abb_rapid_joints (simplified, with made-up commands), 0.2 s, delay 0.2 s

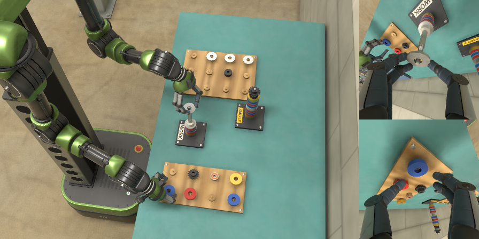R joints 23 -15 104 9 -47 -149, 452 -289 56, 28 40 -87, -70 71 10, 56, tips 0 -37 145, 12 36 146, -12 37 146. L joints -31 2 115 -26 -86 -98, 502 -13 216, 23 -41 -88, 70 70 -14, 33, tips 0 25 144, 12 -30 147, -12 -20 145. Torso joints 764. Base. Camera 672 -815 1604, -13 47 -87, 99 16 -6
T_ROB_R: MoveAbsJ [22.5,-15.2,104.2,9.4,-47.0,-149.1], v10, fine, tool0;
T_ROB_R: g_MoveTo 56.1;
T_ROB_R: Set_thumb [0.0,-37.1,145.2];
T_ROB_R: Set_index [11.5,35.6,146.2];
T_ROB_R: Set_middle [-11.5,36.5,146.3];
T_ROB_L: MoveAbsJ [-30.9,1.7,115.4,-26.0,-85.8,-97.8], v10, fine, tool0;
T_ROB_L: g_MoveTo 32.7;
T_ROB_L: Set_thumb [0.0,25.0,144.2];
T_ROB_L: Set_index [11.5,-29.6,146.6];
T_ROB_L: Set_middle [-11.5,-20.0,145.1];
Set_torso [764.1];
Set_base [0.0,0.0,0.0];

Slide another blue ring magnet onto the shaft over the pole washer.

T_ROB_R: g_MoveTo 56.6;
T_ROB_R: Set_thumb [0.0,-37.5,145.0];
T_ROB_R: Set_index [11.5,35.4,146.1];
T_ROB_R: Set_middle [-11.5,36.4,146.3];
T_ROB_L: MoveAbsJ [-30.7,-1.0,108.1,-26.3,-76.6,-93.3], v150, fine, tool0;
T_ROB_L: g_MoveTo 18.1;
T_ROB_L: Set_thumb [0.0,6.7,138.8];
T_ROB_L: Set_index [11.5,-5.0,139.1];
T_ROB_L: Set_middle [-11.5,-9.7,141.0];
Set_base [0.1,0.1,0.0];
